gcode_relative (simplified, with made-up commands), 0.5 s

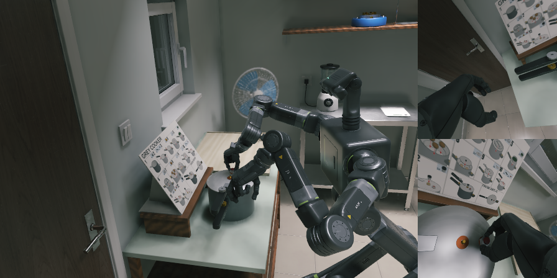R 475 -173 182, 0 1 -100, 71 -70 -1, 9, tips 14 30 124, 15 63 125, 6 45 62, -10 43 56, -22 42 51. L 460 261 304, -1 0 -100, -100 -3 1, 44, tips 15 -17 124, 24 -76 125, 6 -77 126, -10 -41 66, -21 -39 60. Base. Camera 545 1216 911, 2 -93 -38, -100 1 -7

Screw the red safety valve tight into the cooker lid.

T1 G91 G1 X0.1 Y0.1 Z0.5 A-0.1 B-0.5 C-44.3 S0.0
T1 M100 (thumb) -1.2 -9.3 3.1
T1 M100 (index) -0.8 10.5 3.4
T2 G91 G1 X-0.2 Y0.9 Z-0.1 A0.0 B0.0 C0.0 S43.9
